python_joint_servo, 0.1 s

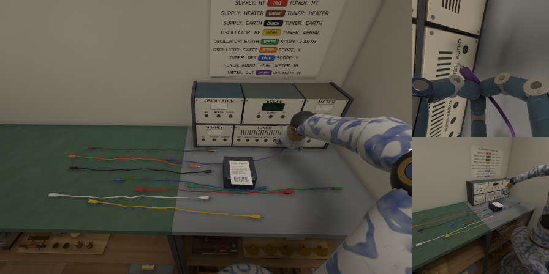R joints 61 27 57 104 123 -31 50, 619 -176 115, 58 -21 -78, -72 30 -62, 1, tips 0 -9 130, 8 2 133, -8 2 133. Torso joints 383. Base. Head 1 39. Camera 26 153 619, 78 2 -63, 2 -100 0
arm.servo_j([1.066, 0.479, 0.996, 1.822, 2.140, -0.533, 0.881])
arm.gripper.move(0.001)
arm.move_thumb(0.000, -0.009, 0.130)
arm.move_index(0.008, 0.002, 0.133)
arm.move_middle(-0.008, 0.002, 0.133)
torso.move(0.383)
base.move(0.000, 0.000, 0.000)
head.move(0.020, 0.680)

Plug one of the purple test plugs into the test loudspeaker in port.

arm.servo_j([1.269, 0.637, 1.123, 1.725, 2.208, -0.528, 0.497])
arm.gripper.move(0.000)
arm.move_thumb(0.000, -0.001, 0.125)
arm.move_index(-0.009, -0.005, 0.119)
arm.move_middle(0.009, -0.005, 0.119)
head.move(0.020, 0.682)
